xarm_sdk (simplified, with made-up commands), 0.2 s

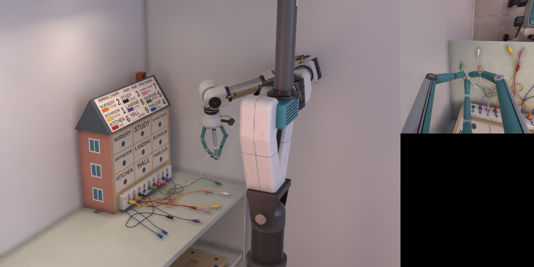R 412 -549 158, 1 -20 -98, 50 85 -17, 9, tips 0 -12 198, 9 5 199, -9 5 199. Base. Camera -472 1439 1011, 41 -85 -33, -90 -43 -1
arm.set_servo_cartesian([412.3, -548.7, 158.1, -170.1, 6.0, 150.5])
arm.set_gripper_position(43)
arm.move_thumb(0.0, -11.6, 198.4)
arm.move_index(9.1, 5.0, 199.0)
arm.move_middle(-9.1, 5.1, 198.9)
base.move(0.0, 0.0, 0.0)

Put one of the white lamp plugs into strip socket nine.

arm.set_servo_cartesian([434.8, -546.3, 160.1, -159.7, 14.4, 177.0])
arm.set_gripper_position(0)
arm.move_thumb(0.0, -9.5, 198.0)
arm.move_index(-4.4, 1.5, 194.0)
arm.move_middle(4.3, 1.6, 194.0)
base.move(0.2, -0.1, 0.0)
